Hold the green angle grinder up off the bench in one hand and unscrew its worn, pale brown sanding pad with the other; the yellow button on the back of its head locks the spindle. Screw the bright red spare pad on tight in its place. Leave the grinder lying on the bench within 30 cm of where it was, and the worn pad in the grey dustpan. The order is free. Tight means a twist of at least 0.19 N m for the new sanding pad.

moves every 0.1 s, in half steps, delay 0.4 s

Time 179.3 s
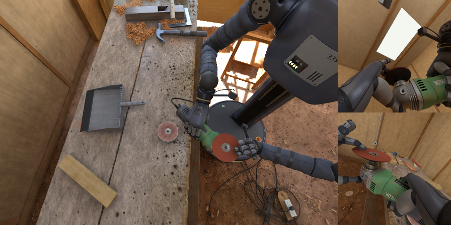C568 R528668296512591461451472418027t522526621i518574624m503561623r489565621l472569609e547659409 L552654278403478494478597505096t509517620i525368609m504415625r488414621l463379588e657654250

R497480488492480497500e461478498 L480506487503590500500m502516497r503515499e395474485
R497478488494480495500e465480496 L479506491502588501500m503517496r504516498e381482507
R497478488492482494500e469482494 L478506496500580500500t496489502r505516498
R496478489492486494500e475486496 L482506501500566497500
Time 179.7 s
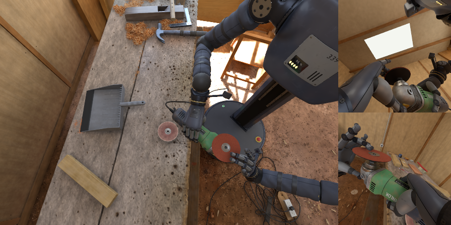C568 R526667294516592463461472412027t522526622i518574624m503561623r489565621l472569609e539656409 L551654275419477554485597518096t512517620i525368609m503414626r485413622l463379588e645644237

R498476493492490494500e482490497 L488504506500550497500t494489502m500516497r502515498
Re488492499 L494504508498528499500t492489502m498516497r499516498
Lt491489502m497516497r497517498
Lt490489501m496516497r496517498
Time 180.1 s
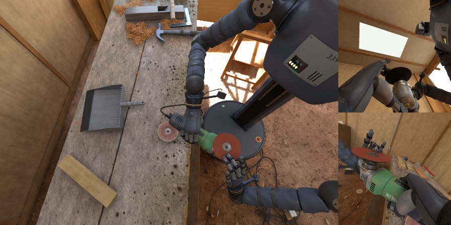C568 R524668292521591465471472408027t522525622i518574624m503561623r489565621l472569609e533653407 L548654273462476589496597525096t514517620i525368609m506415625r490413621l463379588e621640241

Lt489488501m497516497r497517498
Lt493492502m499511499r499512499
Lt499498501m502504500r502504500l500500499
Lt502501499i500499499m502500500r502499500l500499499
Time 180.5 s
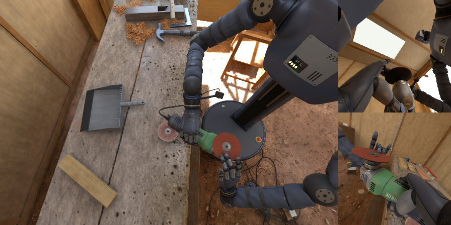C568 R524667292521591466473472408027t522525622i518574624m503561623r489565621l472569609e532652407 L548654273473476593498597525096t512517620i525368609m503415625r486413622l463379588e615640244

Lt503502499i500498498m502499500r502498500l499498497
R501480498 Lt502503498i500496497m501500500r501499500l498496495
Lt501505498i500497497m501499500r501499500l499496495
L504504505502496497500t502510494i498498496m501482498r501482498l503496496
